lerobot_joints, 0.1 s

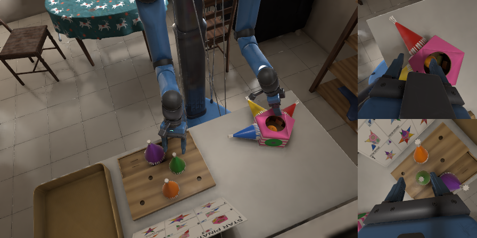R joints 9 -5 120 -8 -89 -159, 476 -312 222, 41 -21 -89, -52 -85 -4, 66. L joints -13 -8 109 -23 -93 70, 423 228 141, 21 36 -91, 87 -49 0, 70. Torso joints 779. Base. Camera 900 -361 1094, -53 11 -84, 35 93 -10
{"right_j1.pos": 9.3, "right_j2.pos": -5.1, "right_j3.pos": 120.3, "right_j4.pos": -7.9, "right_j5.pos": -88.7, "right_j6.pos": -159.2, "right_grip.pos": 70, "left_j1.pos": -12.8, "left_j2.pos": -8.0, "left_j3.pos": 109.3, "left_j4.pos": -23.4, "left_j5.pos": -93.4, "left_j6.pos": 70.1, "left_grip.pos": 74, "t1.pos": 778.7, "forward.pos": 0.0, "left.pos": 0.0, "turn_left.pos": 0.0}

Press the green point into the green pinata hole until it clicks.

{"right_j1.pos": 10.0, "right_j2.pos": -6.7, "right_j3.pos": 118.2, "right_j4.pos": -9.5, "right_j5.pos": -82.4, "right_j6.pos": -162.0, "right_grip.pos": 70, "left_j1.pos": -12.8, "left_j2.pos": -8.0, "left_j3.pos": 109.3, "left_j4.pos": -23.4, "left_j5.pos": -93.4, "left_j6.pos": 70.1, "left_grip.pos": 74, "t1.pos": 778.8, "forward.pos": 0.1, "left.pos": 0.1, "turn_left.pos": 0.0}
